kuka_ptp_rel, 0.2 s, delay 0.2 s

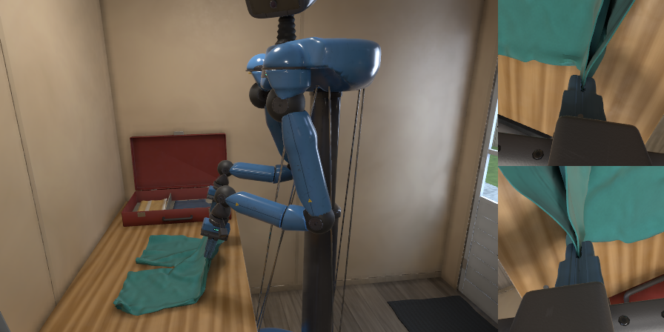R joints 5 -31 130 2 -81 -94, 314 -231 170, 31 0 -95, 95 -2 31, 4. L joints -29 -23 125 -9 -86 -63, 333 115 171, 32 0 -95, -95 2 -32, 3. Torso joints 837. Base. Camera 297 1166 785, -11 -96 -27, -99 12 -2

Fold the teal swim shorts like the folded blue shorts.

R: PTP_REL {A1 1.00, A2 -2.04, A3 -1.28, A4 0.33, A5 3.69, A6 -0.41}
R: GRIP(5.1)
L: PTP_REL {A1 -1.62, A2 -1.97, A3 -1.02, A4 -0.80, A5 3.16, A6 1.46}
L: GRIP(0.3)
